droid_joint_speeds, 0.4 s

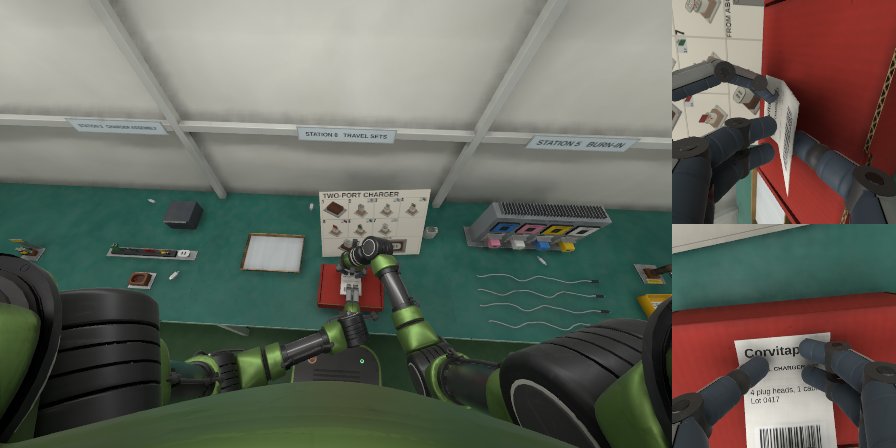R joints -19 -2 86 38 -73 102, 424 -40 93, 0 -2 -100, -1 -100 2, 24, tips 0 -20 145, 12 20 146, -12 21 147. L joints -66 -12 91 -16 -72 69, 347 -41 108, 84 -1 -54, -54 1 -84, 9, tips 0 12 145, 12 -14 145, -12 -14 145. Torso joints 804. Base. Camera 98 3 1014, 51 2 -86, 5 -100 0

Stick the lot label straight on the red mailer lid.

[-0.02, -0.08, 0.23, -0.03, -0.10, 0.11, 0.78, 0.000, 0.000, 0.000, 0.000, 0.000, 0.000, 0.000, 0.000, 0.000, 0.00, 0.00, 0.00, 0.00, 0.00, 0.00, 0.89, 0.000, 0.000, 0.000, 0.000, -0.011, 0.000, 0.000, -0.011, 0.000, 0.000, 0.000, 0.000, 0.000]
